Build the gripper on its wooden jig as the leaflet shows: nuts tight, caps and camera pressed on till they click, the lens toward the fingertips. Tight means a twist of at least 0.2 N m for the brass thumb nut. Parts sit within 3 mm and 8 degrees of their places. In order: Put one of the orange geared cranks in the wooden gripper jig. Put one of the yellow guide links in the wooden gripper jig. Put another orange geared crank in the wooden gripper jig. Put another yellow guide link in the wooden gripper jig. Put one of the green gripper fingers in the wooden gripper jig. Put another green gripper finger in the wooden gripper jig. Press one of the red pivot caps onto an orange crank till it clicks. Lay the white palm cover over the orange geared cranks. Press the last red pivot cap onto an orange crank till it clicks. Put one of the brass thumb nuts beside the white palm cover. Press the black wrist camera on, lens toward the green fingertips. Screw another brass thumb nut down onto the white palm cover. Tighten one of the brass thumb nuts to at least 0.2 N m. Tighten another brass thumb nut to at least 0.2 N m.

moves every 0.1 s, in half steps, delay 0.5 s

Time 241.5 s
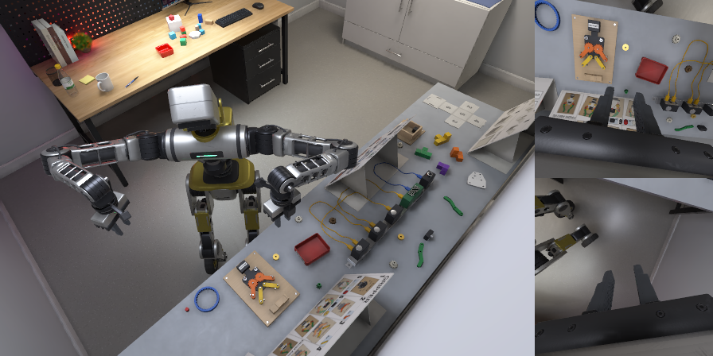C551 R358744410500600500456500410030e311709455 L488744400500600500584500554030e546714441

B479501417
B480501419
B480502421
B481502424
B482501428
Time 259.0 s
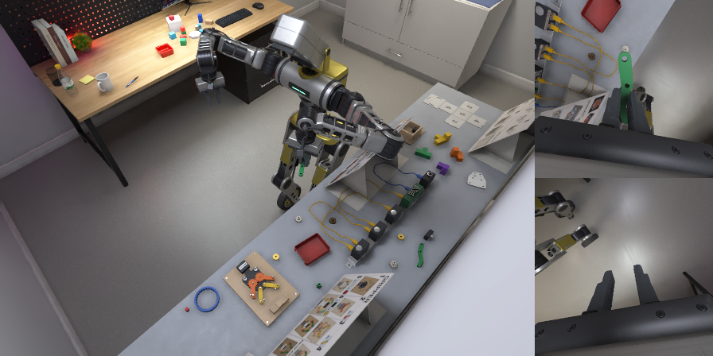C551 R425744553500600500408500461030e422709623 L516745460500600500413500549012e585714453

B502500527
B502500533
R502500499 B502500539
R501500497 B502500544
L502500499 B502500549
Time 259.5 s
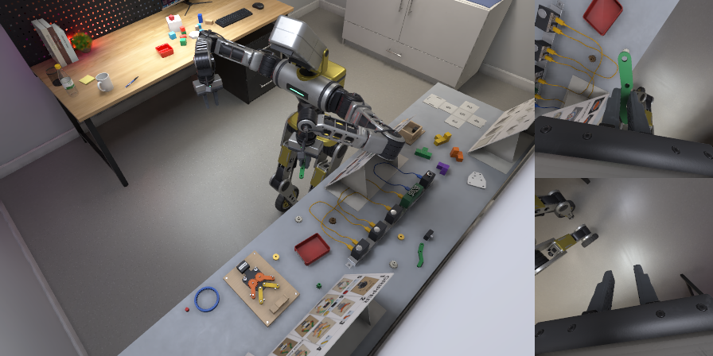C551 R426744548500600500410500456030e419709618 L522744460500600500411500545012e588714455

L502500499500498500500 B503500555
B503500560
L500500500 B503500564
B503500568
B503500572
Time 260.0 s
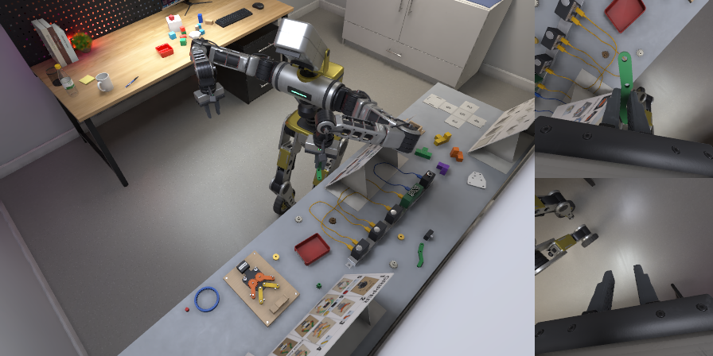C551 R431744529500600500418500442030e413708599 L539744458500600500405500530012e605714463

B504501575
B504501578
R502500499 B504500580
B504500582
R500500500 L501500502 B504500584
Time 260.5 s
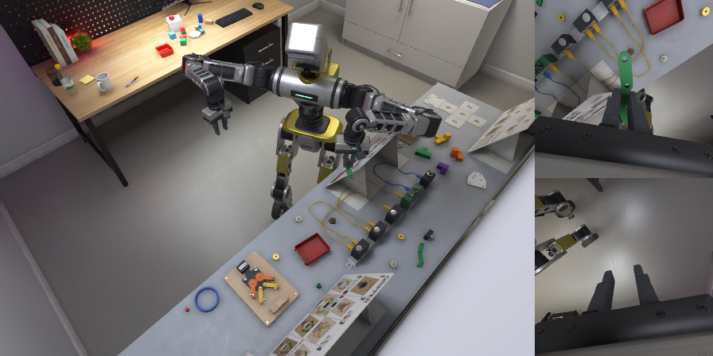C551 R442744505500600500434500425030e409708566 L564744460500600500400500507012e629714482

B504500585
B504500586
B504501586
B504501585
B504500584
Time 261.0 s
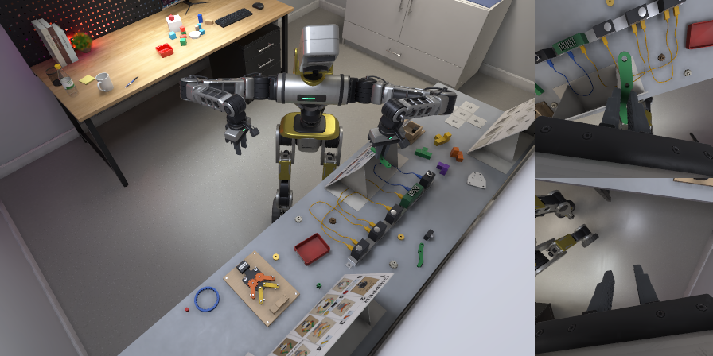C551 R469744476500600500462500407030e415708526 L598744474500600500404500473012e650714512

B504500582
B503500581
B503501578
B504501576
B504500572
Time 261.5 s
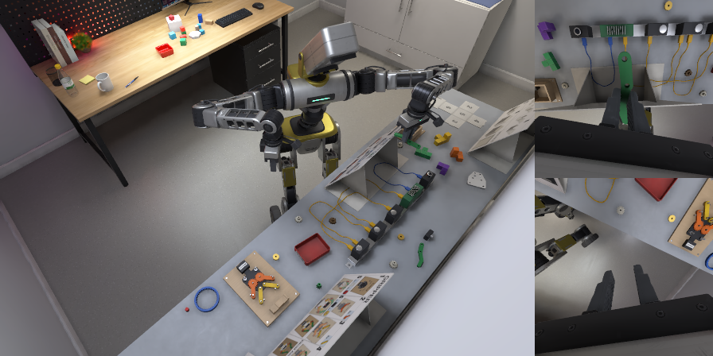C551 R501744457500600500493500400030e435708488 L625744497500600500417500444012e662714549

L499500498 B503500569
B503500564
B503500560
B502500555
R497500499 B502500551
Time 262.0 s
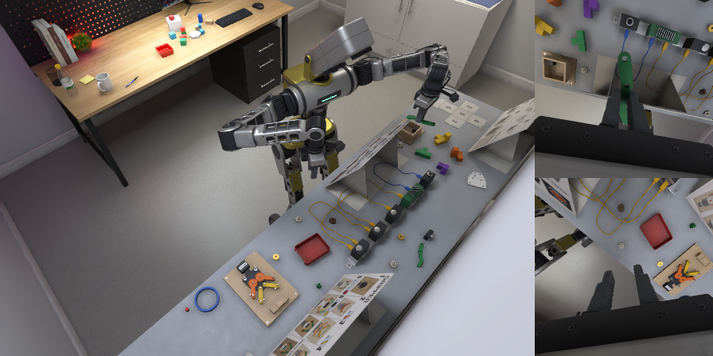C551 R531744450500600500519500402030e462708460 L641744520500600500434500425012e662714585

B502500545
B502500539
L499500498 B502500533
B502500528
B501500521
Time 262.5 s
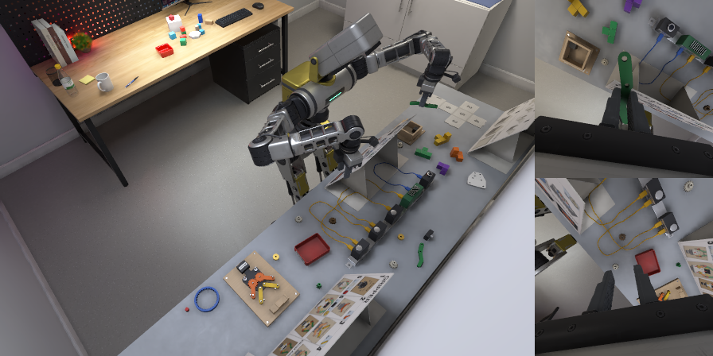C551 R557744451500600500540500409030e488708446 L648744543500600500452500412012e655714611

B500500515
R497500499 L499500498 B500500508
B500500503
L501500497 B500500501
B500500503
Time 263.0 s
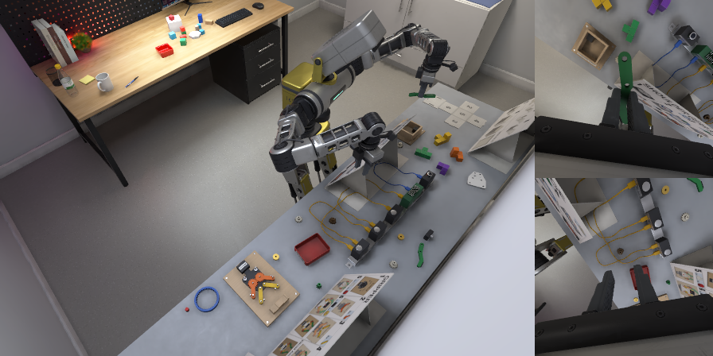C551 R571744454500600500551500414030e502709440 L650744556500600500464500407012e650714624

L501500502500502500500 B501500504
B501500506
R500500500 L500500500 B500500507
B500500509
B500500510
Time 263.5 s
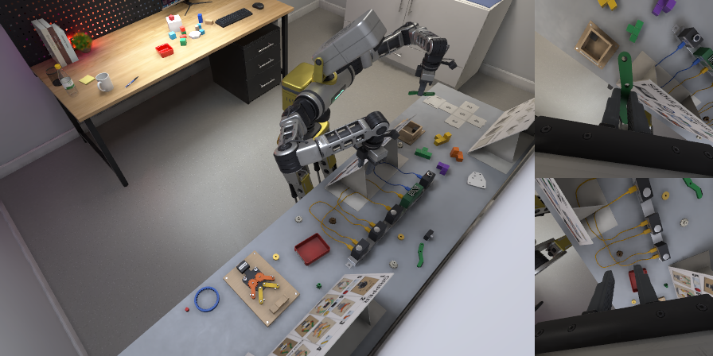C551 R572744454500600500553500415030e504709439 L650744558500600500465500406012e649714626

B501500511
B501500512
B501500514
B500500515
B500500515
